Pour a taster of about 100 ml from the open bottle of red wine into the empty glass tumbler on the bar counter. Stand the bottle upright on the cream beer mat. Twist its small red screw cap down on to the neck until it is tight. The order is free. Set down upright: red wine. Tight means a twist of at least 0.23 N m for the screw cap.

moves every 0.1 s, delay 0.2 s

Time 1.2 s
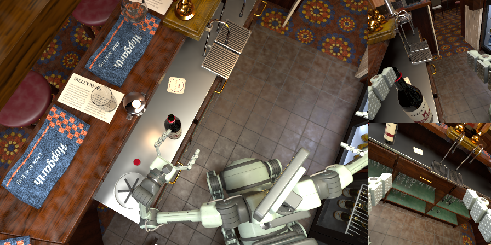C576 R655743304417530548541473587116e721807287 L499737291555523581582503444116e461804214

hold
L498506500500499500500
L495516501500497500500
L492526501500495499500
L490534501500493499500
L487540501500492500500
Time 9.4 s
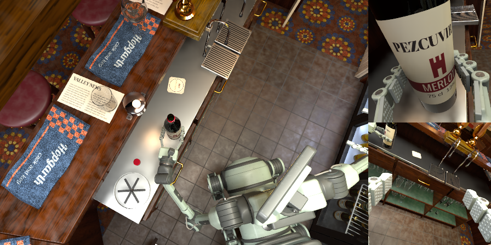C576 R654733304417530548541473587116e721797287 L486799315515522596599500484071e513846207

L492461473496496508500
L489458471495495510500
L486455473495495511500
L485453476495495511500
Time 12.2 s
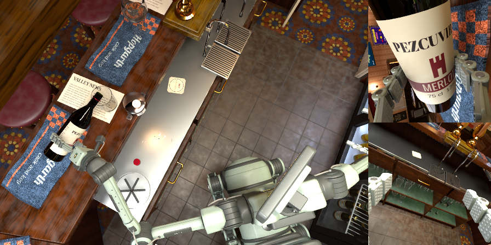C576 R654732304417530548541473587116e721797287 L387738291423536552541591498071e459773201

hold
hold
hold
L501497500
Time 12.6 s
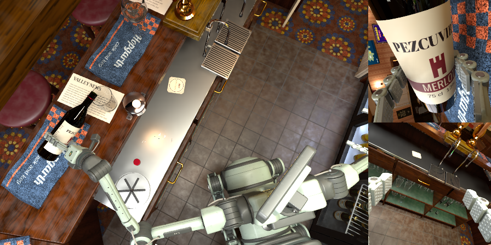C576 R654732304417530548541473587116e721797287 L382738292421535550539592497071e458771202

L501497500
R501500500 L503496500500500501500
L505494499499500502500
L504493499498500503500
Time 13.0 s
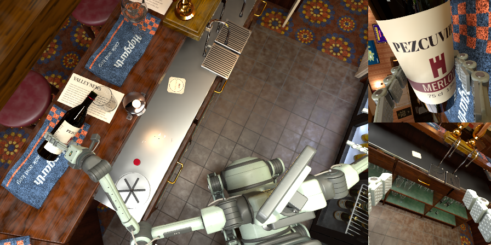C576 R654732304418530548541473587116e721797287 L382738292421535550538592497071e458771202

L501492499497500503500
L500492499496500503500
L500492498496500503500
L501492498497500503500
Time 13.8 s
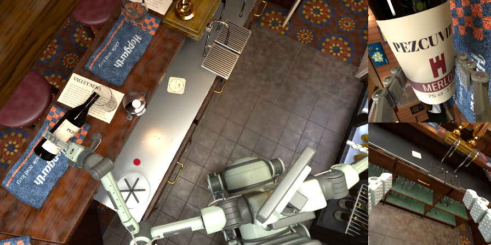C576 R654732304418530548541473587116e721797287 L382733291418532547529595487071e458768202

L502496499500500501500
hold
hold
hold
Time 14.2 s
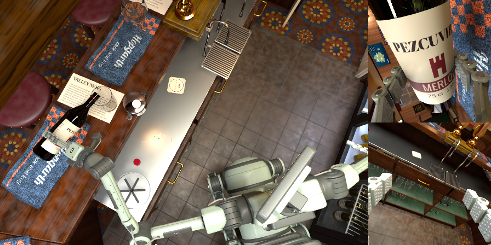C576 R654732304417530548541473587116e721797287 L383732291417532546528595485071e458767202

hold
hold
L502496499
hold
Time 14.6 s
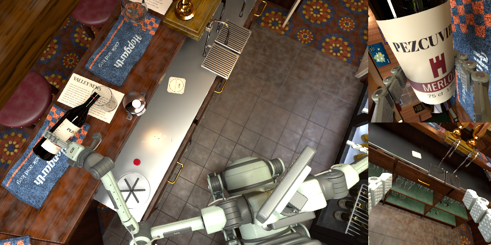C576 R654732304417530548541473587116e721797287 L383732291417532546528595485071e458767202

hold
hold
hold
L501497500500500500500
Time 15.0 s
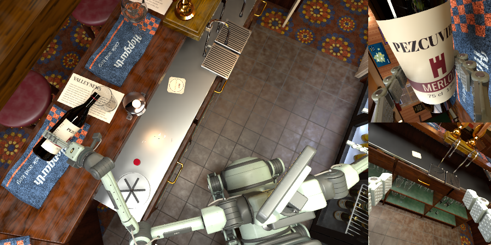C576 R654732304417530548541473587116e721797287 L383732291417532546528595485071e458767202

L501496500500500501500
L501495499499500501500
L501495499499500501500
L502495500
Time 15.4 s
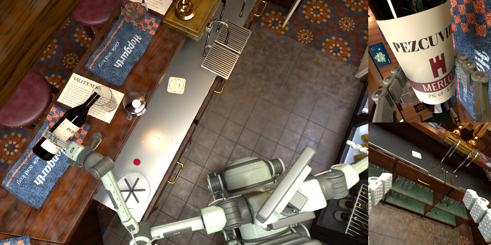C576 R654732304417530548541473587116e721797287 L383732291417531546527595484071e458767202

L502495500500500501500
hold
hold
hold
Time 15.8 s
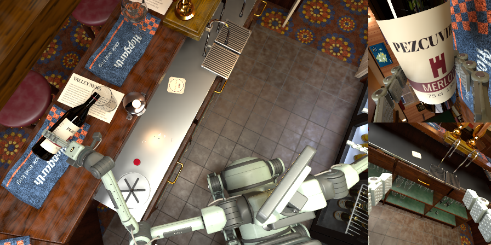C576 R654732304417530548541473587116e721797287 L383730291416531545525595482071e458766203

hold
L501497499500500500500
L501496499
L501495500500500501500
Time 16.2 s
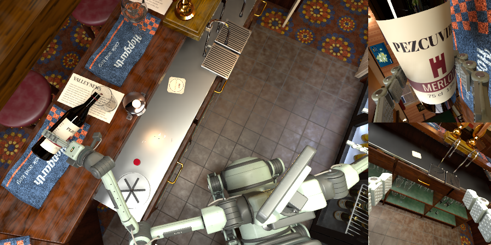C576 R654732304417530548541473587116e721797287 L383730291416531545525595482071e458766203

L502494500499500501500
L502495500499500501500
L501495499
hold
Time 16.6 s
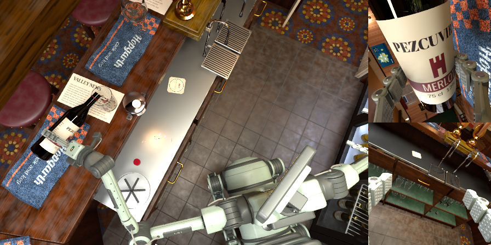C576 R654732304417530548541473587116e721797287 L383729291416531544524595480071e458765203

hold
L502497500
hold
hold
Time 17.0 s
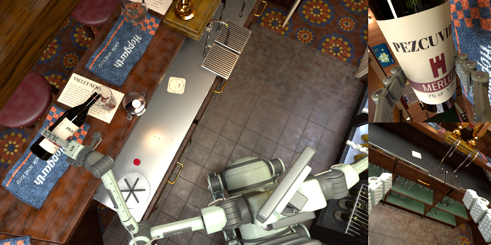C576 R654732304417530548541473587116e721797287 L383729291415530544523595480071e458764203

hold
L501498499500500500500
L501497499
L501496500
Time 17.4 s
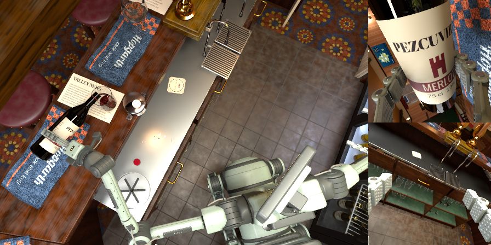C576 R654732304417530548541473587116e721797287 L383729291415530544523595480071e458764203

L501495500500500501500
L502495500
L502495500500500501500
hold
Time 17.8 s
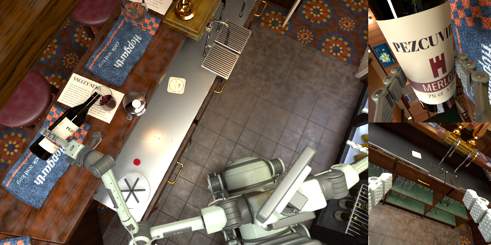C576 R654732304417530548541473587116e721797287 L383728291415530544522595478071e458764203

hold
hold
hold
L501496499500500500500
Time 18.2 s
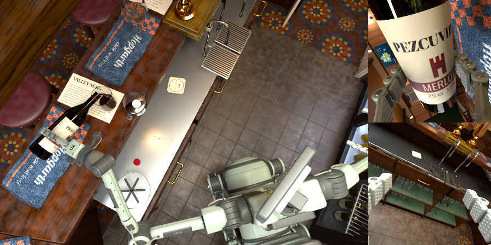C576 R654732304417530548541473587116e721797287 L383728291415529543521595478071e458763203

L501495499
L502495500500500500500
L502495500500500501500
hold
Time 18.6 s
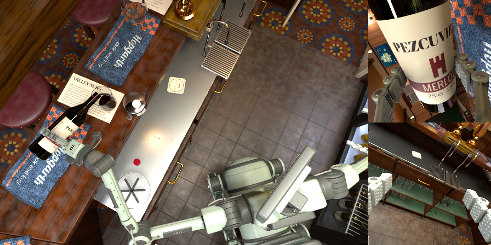C576 R654732304417530548541473587116e721797287 L383727291415529543521595477071e458763203

hold
hold
hold
hold
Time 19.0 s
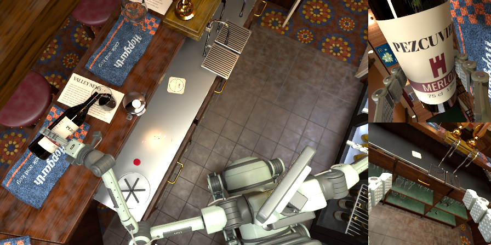C576 R654732304417530548541473587116e721797287 L383726292414529543520595476071e458762203

hold
hold
hold
L500506499504500496500
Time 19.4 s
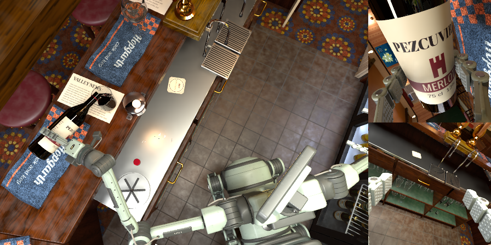C576 R654732304417530548541473587116e721797287 L383726292414529543520595476071e458762203

L500514499508500493500
L500517499510500492500
L501514500510500492500
L502509500508500493500
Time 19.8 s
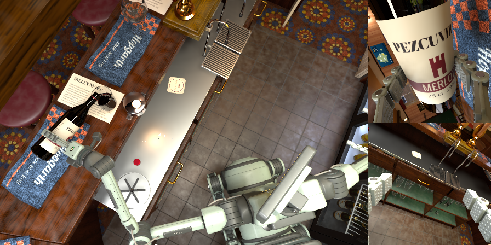C576 R654732304417530548541473587116e721797287 L383732291417532546528595485071e458767202

L502506500506500495500
L502502500
hold
hold
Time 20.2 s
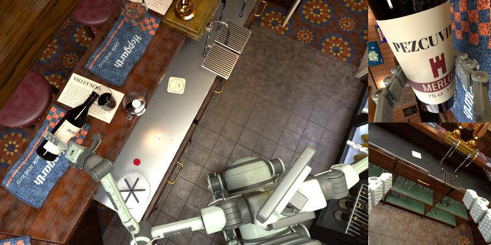C576 R654732304417530548541473587116e721797287 L383736291419534549535593493071e458770202

hold
hold
L501498500501500500500
hold
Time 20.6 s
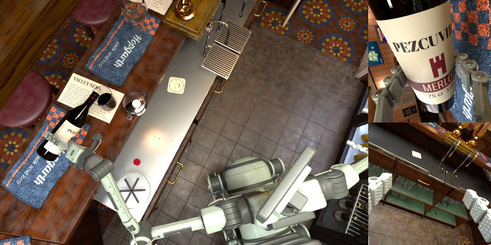C576 R654732304417530548541473587116e721797287 L383736292419534549535593493071e458770202

hold
hold
hold
hold
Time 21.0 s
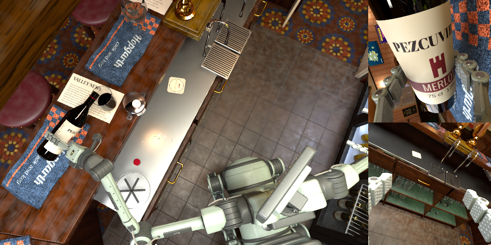C576 R654732304417530548541473587116e721797287 L383736292419533549535594493071e458770202

hold
hold
hold
hold
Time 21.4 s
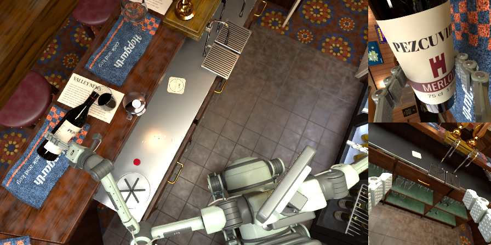C576 R654732304417530548541473587116e721797287 L383736292419533549535593493071e458770202

hold
hold
hold
hold
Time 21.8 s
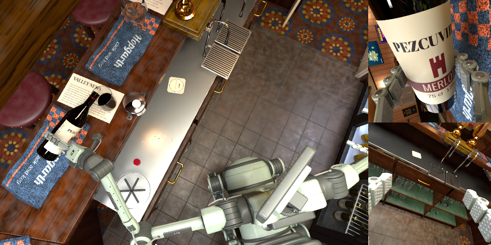C576 R654732304417530548541473587116e721797287 L383736292419533549535594493071e458770202

hold
hold
hold
hold
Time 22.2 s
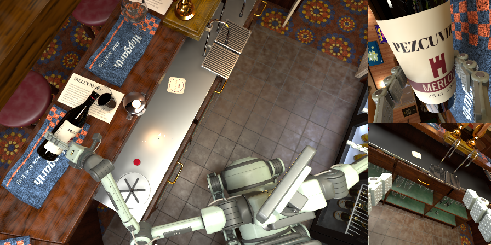C576 R654732304417530548541473587116e721797287 L383736292419533549535594493071e458770202

hold
hold
hold
hold
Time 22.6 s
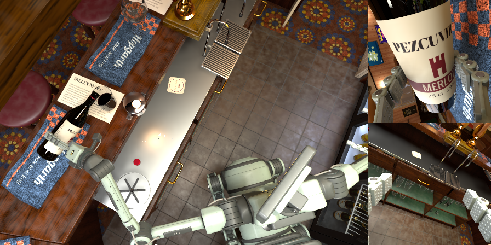C576 R654732304417530548541473587116e721797287 L383736292419533549535594493071e458770202

hold
hold
hold
hold
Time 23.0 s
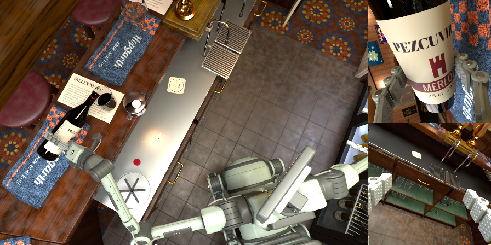C576 R654732304417530548541473587116e721797287 L383736292419533549535594493071e458770202

hold
hold
hold
hold
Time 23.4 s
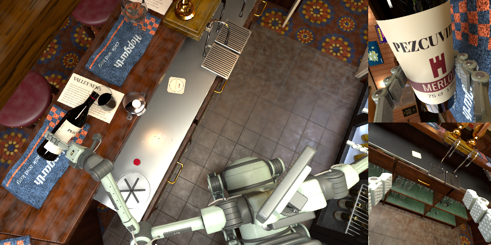C576 R654732304417530548541473587116e721797287 L383736292419533549535594493071e458770202

hold
hold
hold
hold
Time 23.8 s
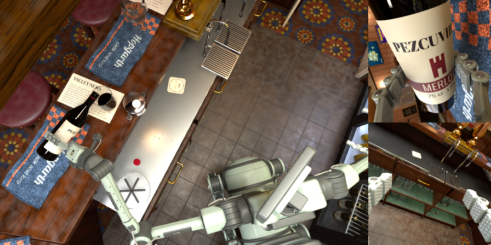C576 R654732304417530548541473587116e721797287 L383736292419533549535594493071e458770202

hold
hold
L501496499499500501500
L500494499498500502500
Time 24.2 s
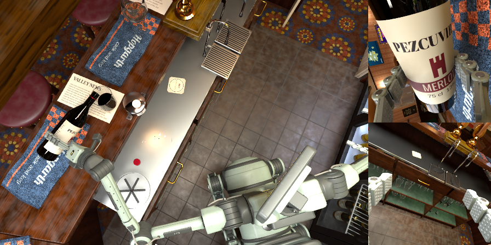C576 R654732304417530548541473587116e721797287 L383736292419533549535594493071e458770202

L500493499497500503500
L501492499497500503500
L501491499496500503500
L501490499496500504500
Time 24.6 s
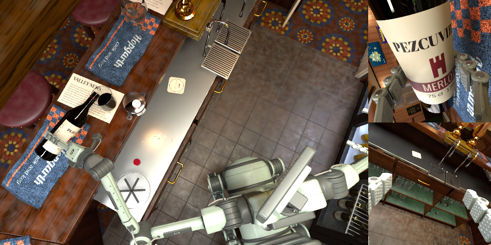C576 R654732304417530548541473587116e721797287 L383734291418533547531594489071e458769202

L501491499496500504500
L501492500497500503500
L501492500498500502500
L502492500498500502500
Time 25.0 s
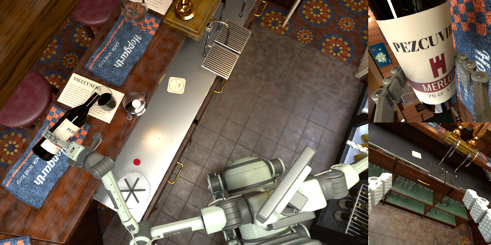C576 R654732304417530548541473587116e721797287 L383731291416531545526595483071e458767202

L502493500499500502500
L501494500499500501500
L501495500499500501500
L501495499
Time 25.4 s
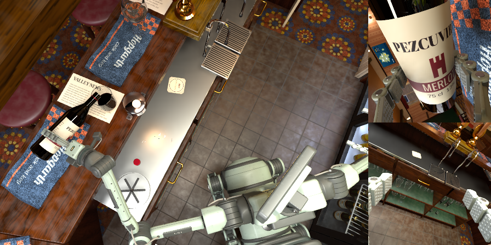C576 R654732304417530548541473587116e721797287 L383729291415530544523595479071e458765203

L501495499500500501500
L501495500
L502496500500500500500
hold
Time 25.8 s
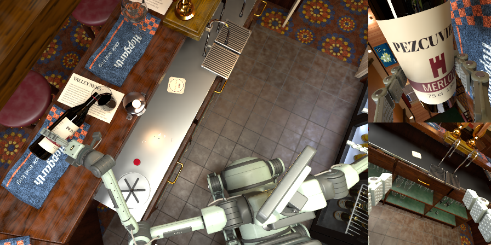C576 R654732304417530548541473587116e721797287 L383727291415529543521595478071e458763203

hold
hold
hold
L501506499505500497500
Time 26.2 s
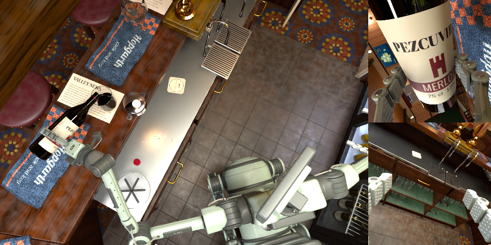C576 R654732304417530548541473587116e721797287 L383727291415529543521595477071e458763203

L500513499508500493500
L500516500510500492500
L501513500510500492500
L503509501509500493500
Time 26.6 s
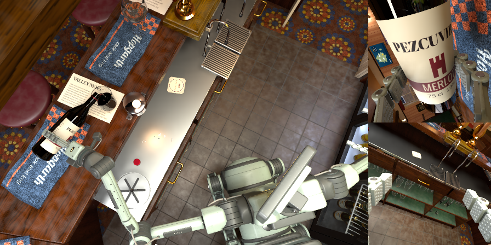C576 R654732304417530548541473587116e721797287 L383733291417532546529595486071e458767202

L502505501506500495500
L502502500503500497500
hold
hold
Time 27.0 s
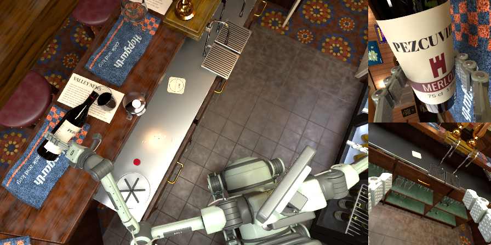C576 R654732304417530548541473587116e721797287 L383736292420534549536593494071e458770202

hold
R493508503500499500500 L512496501502501499500e501500496
R485516509500497501500 L526495502503503496500e501503497
R481523517500495501500 L537494504504505494500e501507498
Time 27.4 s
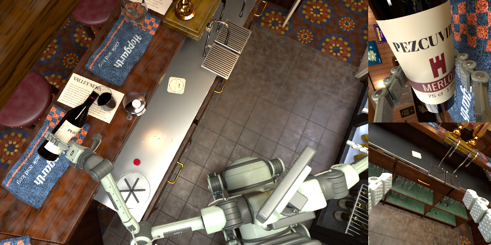C576 R654733304417530548541473587116e721797287 L384736292420534549537593495071e458770202

R478526524500494501500 L544492506505506493500e501506498
R476525530500494502500 L550493506505506492500
R474525534500494502500 L553493505506507492500
R472525535501495501500 L554492506506508492500
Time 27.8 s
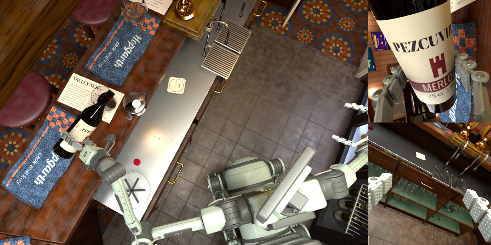C576 R643744315413528540533474591116e713810287 L404734294429538559546589498071e459773201

R469524532501495501500 L553493506506508491500
R466524528500496501500 L553493507506507491500
R463524525500496501500 L554494507506507491500
R460524521501496501500 L554496507506508491500
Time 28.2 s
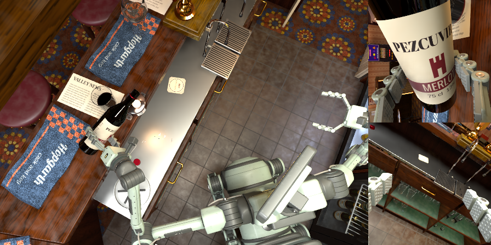C576 R629755329409527532525474593116e708817287 L427732296441541570557582500071e459774201

R459524518501496502500 L554497508506509491500
R457524513500496501500 L554499509506509490500
R456524509500497501500 L554500510507509490500
R455523504500497501500 L553503512507509490500
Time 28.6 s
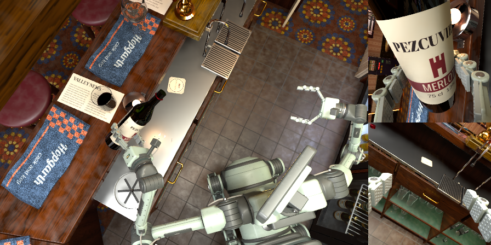C576 R613765337407525526519473594116e705820288 L448731299454541579567575500071e459773202

R454522500500496501500 L552506513507510489500e500501499
R454521495500495502500 L551510515508510488500e501504497
R454519491500495502500 L549514517508510488500
R454515486501494501500 L546518519508511488500
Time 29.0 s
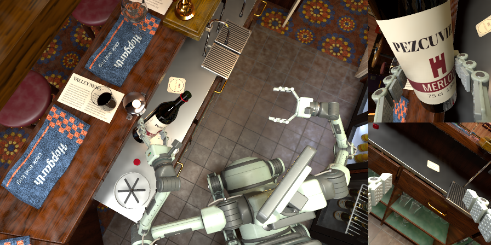C576 R592775338405524520513474596116e698824294 L471733305472538588578563497071e458773202

R453511482501494501500e467512513 L542522521509511488500
R453503483500493501500e461509518 L535526524509511487500
R452495486500492502500 L528529526508511487500
R452489495500493501500 L523533527508511488500
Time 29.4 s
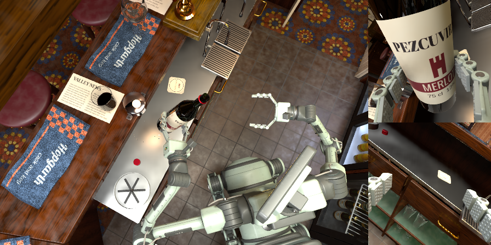C576 R568781331403522509503473596116e680830301 L493744315495528596588547491071e460781201

R452484505500493501500 L520537527508511488500
R453480511500493501500 L518540526508510488500
R454478512500493502500 L515542525508510488500
R456477512500494502500 L512540522507509489500e507516497
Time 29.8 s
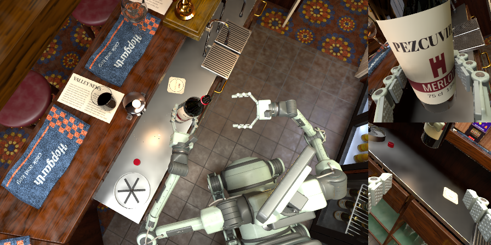C576 R547774332402520498493473596116e660826315 L502761327515515598593532481071e463792199

R456477511500494502500 L509538521506508490500e502506500
R457484506500496501500 L508532519505507492500e499501505
R458492502500498501500 L507525516504506493500e497499509
R463498499 L511515511502504496500e500507511
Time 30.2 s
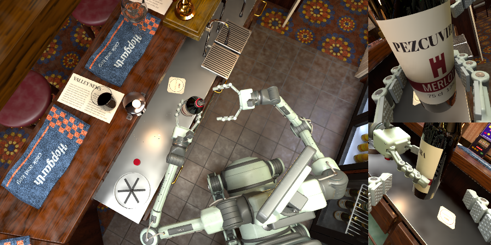C576 R529766336402518489485473595116e645819322 L506776336528503596594521472071e465797199

R469503498 L513507507501502498500e504517512
R476504498 L510501504
R483503498
R491501499
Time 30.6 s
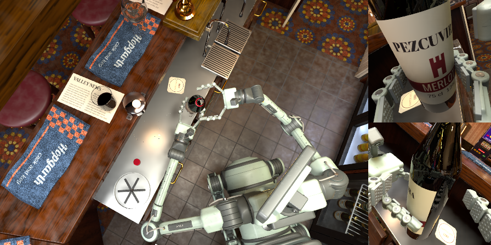C576 R512766335402517488484473595116e630815323 L511782341532499595593516468071e466803204

R498500500500500500500 L500498499
hold
hold
hold
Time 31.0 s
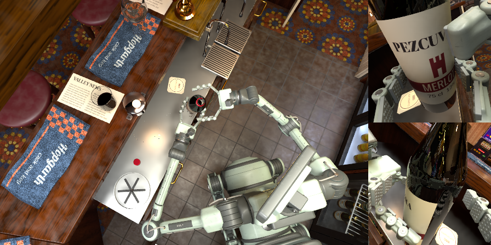C576 R510767335402517488484473595116e629815323 L511782341533498595593516468071e466802204

R500499500500500500460
R500500499500500500460
R500500499500500500460
hold
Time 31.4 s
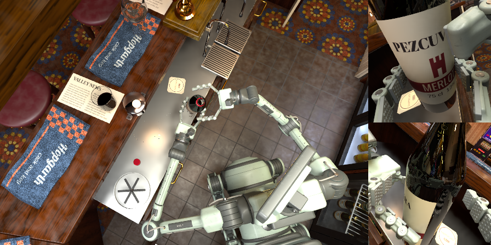C576 R510767335402517488484473595116e629815323 L511782341533498595593516468071e466802204

R500499500500500500460
R500499500500500500460
R501500500500500500460
R501500499500500500460
